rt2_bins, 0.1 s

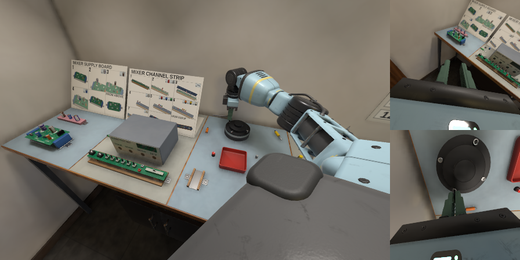R 529 -605 84, -1 0 -100, -64 77 0, 4. L 551 350 263, 85 -34 -41, -37 -93 0, 25. Base. Head -40 40. Camera 154 -55 533, 59 -49 -64, -64 -76 0

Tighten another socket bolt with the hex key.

0 127 128 128 129 128 170 254 128 128 128 128 128 128 196 128 128 128 128 128
